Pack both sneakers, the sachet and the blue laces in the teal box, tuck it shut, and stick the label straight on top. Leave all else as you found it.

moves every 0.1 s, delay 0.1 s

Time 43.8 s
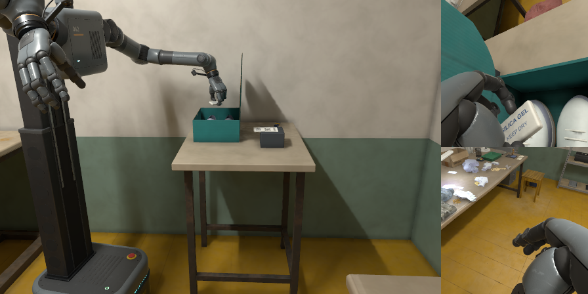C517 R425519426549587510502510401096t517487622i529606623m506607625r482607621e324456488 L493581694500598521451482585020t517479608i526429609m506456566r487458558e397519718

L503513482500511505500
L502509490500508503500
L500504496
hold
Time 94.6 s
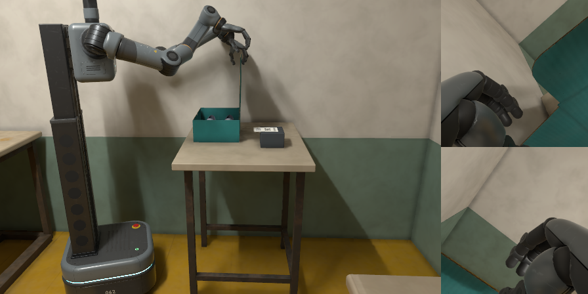C517 R524511694530595497595470493025t516526624i525568624m506568625r485568621e443523635 L523532755505599510400506493035t517479624i526429625m506429625r485428621e415522742

L505512502502496500500t500498500i500501500m500501500
Lt500496499i500503499m500502499
Lt499500500i500498500m500500501
hold
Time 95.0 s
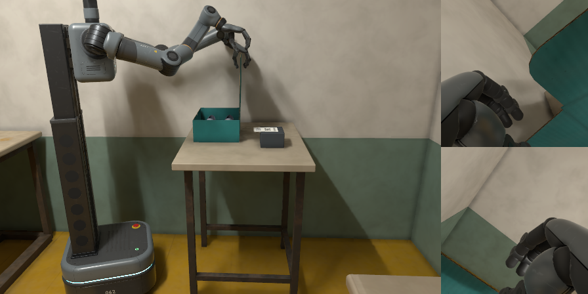C517 R524511694530595497595470493025t516526624i525568624m506568625r485568621e443523635 L526537756504599512401505487028t517475623i525432624m506431624r485430621e416521741

Lm500499500
hold
R499505499 Lt500501500
R497513498
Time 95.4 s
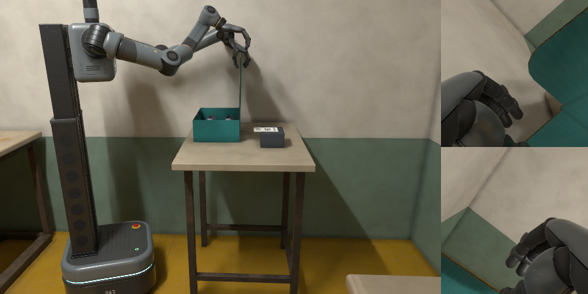C517 R524512694530595497595470493025t516526624i525568624m506568625r485568621e443523635 L526537756504599512401506487030t516476623i526430625m506430624r485430621e416521741

R497520497501500501500t500502500m500499500r500498500 L500500500
R497525498t501506499i500498500m500498499
R498525499t500503500i500499500m500497500
R499522500m500499500r500497500
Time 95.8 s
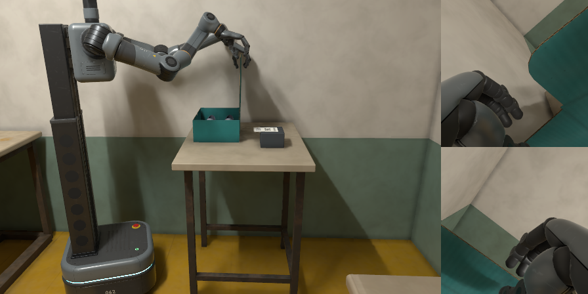C517 R523521693529596498595471492021t517529623i525567624m506566624r486567621e441528633 L526537756504599512401506487030t516477623i526430625m506430624r485430621e416521741

R499515500t500504499i500498500m500498500
Rt500500499i500501500m500499500
Rt500504499i500498499m500498499
R500499500t500499501i500499500m500498500r500498500
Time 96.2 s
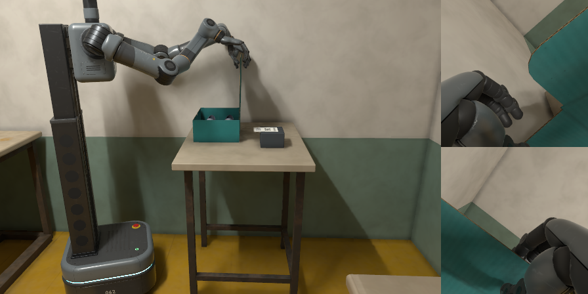C517 R522526693529596498595471492018t517531623i525566624m506564624r486564621e439532632 L526537756504599512401506487030t516477623i526430625m506430624r485430621e416521741

Rt500501501i500497500m500495500r500496500
Rt500502501r500496500
Rt500504500i500497500m500495500r500496500
Rt500505500i500496500m500495500r500495500
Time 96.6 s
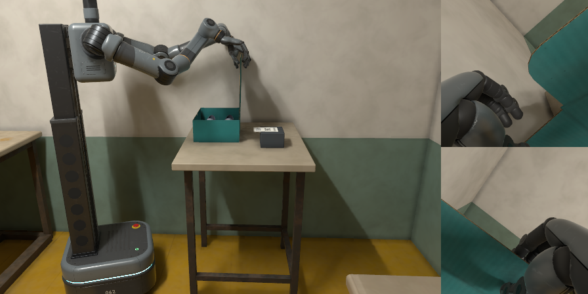C517 R522526693529596498595471492012t517533624i525563624m506559624r486560621e439532632 L526537756504599512401506487030t516477623i526430625m506430624r485430621e416521741

Rt500505500m500495500
Rt500504500i500496500m500495500r500495500
Rt500505500i500496500m500495500r500495500
Rt500500499i500496500r500495500
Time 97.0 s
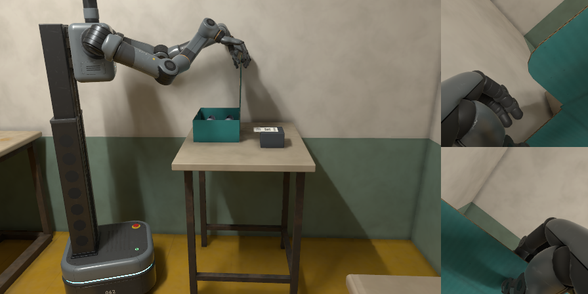C517 R522526693529596498595471492003t517537624i525559624m506555625r487556621e439532632 L526537756504599512401506487030t516477623i526430625m506430624r485430621e416521741

Rt500500499i500496500m500500499r500501500
Ri500496500m500501499
Rt500501500i500496500
Ri500499500r500499500
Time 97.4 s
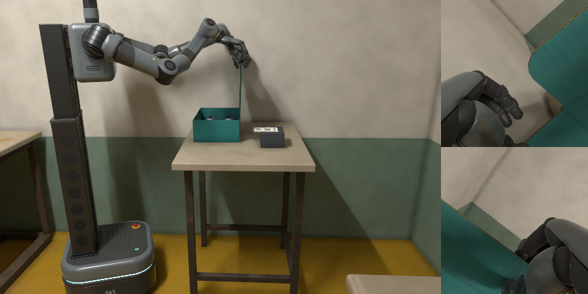C517 R522526693529596498595471492001t517536623i524554625m506554624r487556621e439532632 L526537756504599512401506487030t516477623i526430625m506430624r485430621e416521741

Rt501505499i500499499m500498500
Rt501509497i500498498m500497499r500498499
Rt501510497i500496498m500496499r500498499
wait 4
R499499500
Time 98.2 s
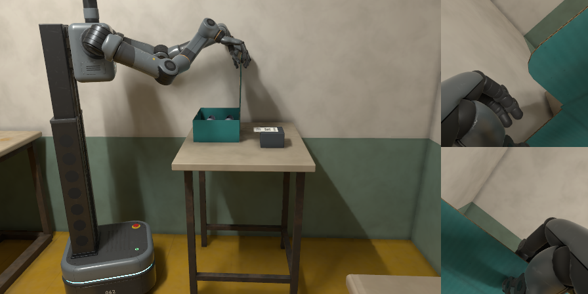C517 R522526693529596498595471492000t517538623i524553624m506553625r487555621e439532632 L526537756504599512401505487030t516477623i526430625m506430624r485430621e416521741

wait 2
R497499500500500496500e500502494
R494500500499500491500
R491501500499501486500t501509497m500496498
R488502501499501483500
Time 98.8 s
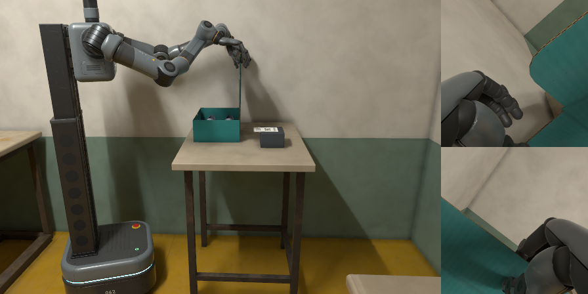C517 R521526693537593497593463493000t517538623i524553624m506553625r487555621e439534630 L526537756504599512401505487030t516477623i526430625m506430624r485430621e416521741

R487504501499500482500
R487505501499500481500
R488507501499500481500
R488510501499500481500
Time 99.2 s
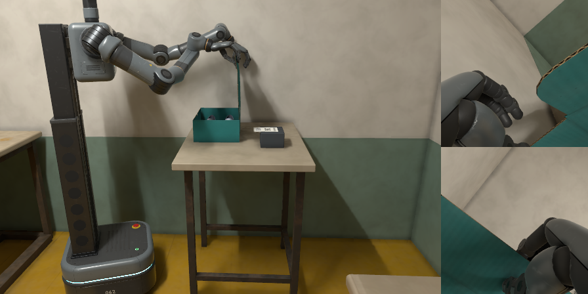C517 R517526694561579495579439493000t516538623i524554624m506553625r487555621e436541623 L525537756504599512401506487030t516477623i526430625m506430624r485430621e416521741

R489513501499500480500
R490515501499500480500e495508483
R491518501499500481500e497506485
R493521502499500483500 L501501501
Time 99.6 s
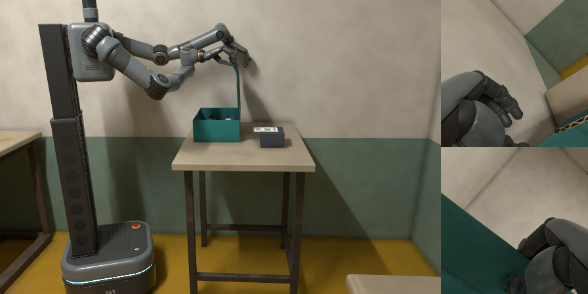C517 R511529694584554494554416495000t516540622i524555624m506555625r487556621e432546614 L525537756504599512401506487030t516477623i526430625m506430624r485430621e416521741

R496521502499500486500t502506498i500494498m500493497r500496498
R497518501499500489500t502504499i500496499m500495498r500497499
R498515501500500494500t501502500i500499500m500498500r500499500
R499514501500501498500t500501500i500501500m500501500r500502501
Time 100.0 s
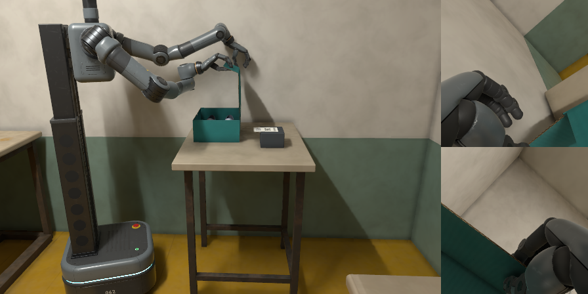C517 R509535694592539493539408497000t516539623i524555624m506555625r487555621e431548612 L525537756504599512401506487030t516477623i526430625m506430624r485430621e416521741

R500513501t500500499i500502500m500502500r500503500
R500513501t500502499i500499499m500499499r500501500
R500512501t500500499i500499499m500499499 L501501501
R501512501500500502500t500498500i500501499m500501499r500503500
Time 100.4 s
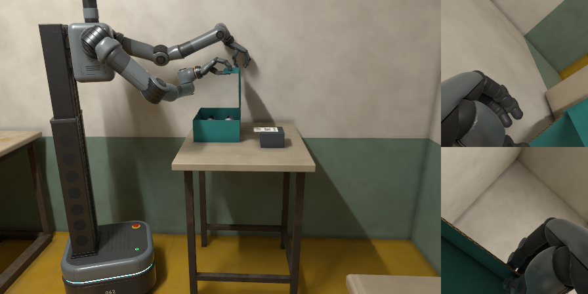C517 R508539695592538493538408496002t516539622i524558625m506558626r487557621e430549613 L525537756504599512401506487030t516477623i526430625m506430624r485430621e416521741

R501513500t500490500i501508499m500509499r499505500
R501514500500500503500t500494501i500503500m500504499r499506499 L501500500
R501514500500500504500t501488501i501508500m500507499r499507499
R502512500500500504500t501494500m500504498r499508499
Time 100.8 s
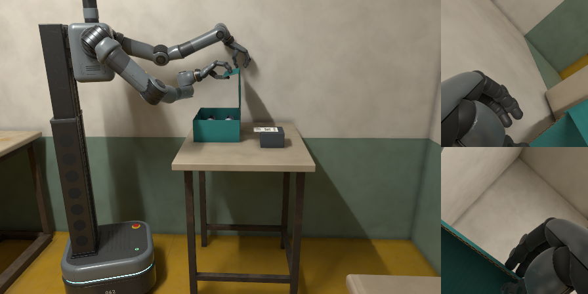C517 R507544695591541493541409496020t516530623i525565625m506567625r486564621e428550612 L525537756504599512401506487030t516477623i526430625m506430624r485430621e416521741

R502512500500500504500t501491500i501511499m500508498r499509500
R502512500500501505500t500497500i501506500m500502498r500503500
R501511500500501505500t500493501i501509500m500505499r500505500
R500508500500500506500t500495500i501506500m500502499r500504500
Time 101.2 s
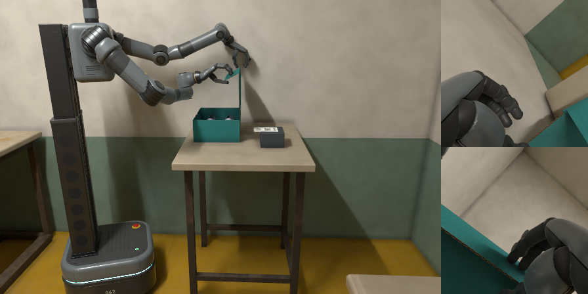C517 R507548695589545493545411496038t517522623i526576624m506578624r485572621e427551613 L525537756504599512401506487030t516477623i526430625m506430624r485430621e416521741

R492497499500500507500t500495500i501506499m500502499r500505500e499500498
R483482499500501508500t500498500i500499500m500498500
R476466500501501510500i500496501m500497500
R475455498501501513500t500501500i500498501m500502501
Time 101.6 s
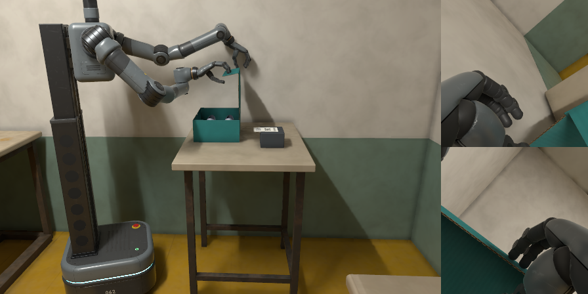C517 R501541695583556493555417495044t517518624i526579624m506579623r485577621e426552613 L526537756504599512401505487030t516477623i526430625m506430624r485430621e416521741

R485451488500502515500i500496500e505495511
R497453477500504517500t500504500i500499500m500500501e510490510
R510461465501505519500t500501500i500498500r500498500e510489506
R520471458502505519500t500502500i500496500m500495500r500496500e509490502
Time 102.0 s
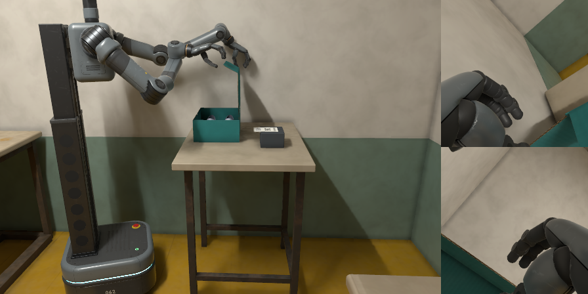C517 R497523686566575491574433491041t517521624i526576625m506579624r485576621e429549617 L525537756504599512401506487030t516477623i526430625m506430624r485430621e416521741

R526481454502504519500m500495500e509491497
R528492453503503518500t500502500i500496500m500495500r500497500e507493493
R528508455502503517500m500495500r500498500e503497490
R527522458501504518500m500499500r500498500e501499489
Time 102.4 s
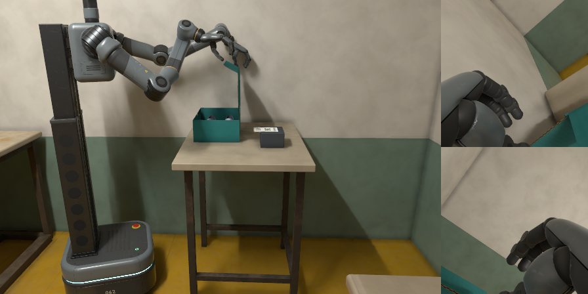C517 R506519669546589493587454485035t517522624i526572625m506574624r485572621e432546615 L526537756504599512401506487030t516477623i526430625m506430624r485430621e416521741

R522528466499506518500t500506499i500496500m500499500
R517529473498507517500t500500499i500499500
R511526483497507516500t500504500i500498500m500498500
R507521490498506515500t500498501i500501500 L499500501
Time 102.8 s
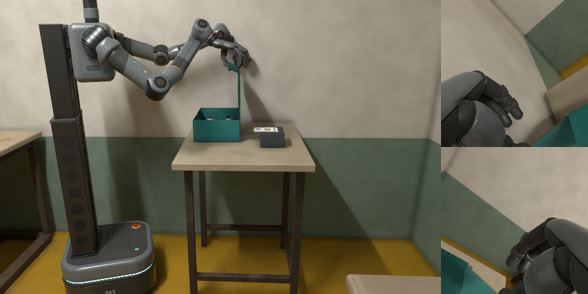C517 R514531654520597490595478478030t517524623i526570625m506573624r485571621e433546613 L526537756504599512401506487030t516477623i526430625m506430624r485430621e416521741

R505514494499505513500t500501500i500499500m500499500 L499500501
R503510495499504509500t500498500i500501500m500498500
Rt500499500m500499500
R500501498 L500500499
